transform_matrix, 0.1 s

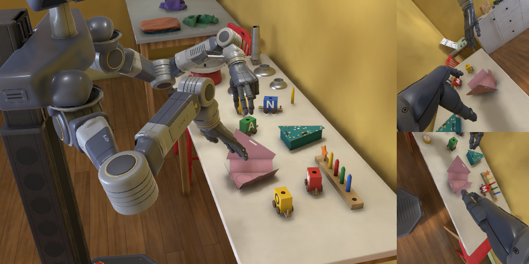R 382 -173 186, -24 -20 -95, 72 62 -31, 31, tips 60 102 75, 26 143 98, 5 154 102, -18 144 99, -40 118 90. L 503 140 182, 6 -27 -96, -21 94 -28, 96, tips 15 12 123, 24 -105 125, 7 -106 125, -10 -40 66, -22 -39 60. Base. Camera 354 -1183 876, 0 86 -50, 100 -4 -6
right matrix: -0.655 0.718 -0.237 0.382 0.756 0.623 -0.201 -0.173 0.003 -0.310 -0.951 0.186; gripper: 0.031; thumb: 0.060 0.102 0.075; index: 0.026 0.143 0.098; middle: 0.005 0.154 0.102; ring: -0.018 0.144 0.099; little: -0.040 0.118 0.090
left matrix: -0.976 -0.210 0.059 0.503 -0.218 0.937 -0.271 0.140 0.002 -0.278 -0.961 0.182; gripper: 0.096; thumb: 0.015 0.012 0.123; index: 0.024 -0.105 0.125; middle: 0.007 -0.106 0.125; ring: -0.010 -0.040 0.066; little: -0.022 -0.039 0.060
base: 0.000 0.000 0.000

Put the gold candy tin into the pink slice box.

right matrix: -0.655 0.718 -0.237 0.382 0.756 0.623 -0.201 -0.173 0.003 -0.311 -0.951 0.186; gripper: 0.030; thumb: 0.056 0.103 0.075; index: 0.026 0.143 0.097; middle: 0.004 0.153 0.102; ring: -0.017 0.145 0.097; little: -0.040 0.121 0.086
left matrix: -0.976 -0.210 0.059 0.502 -0.218 0.937 -0.272 0.141 0.002 -0.278 -0.961 0.183; gripper: 0.094; thumb: 0.015 0.003 0.125; index: 0.024 -0.100 0.126; middle: 0.007 -0.101 0.126
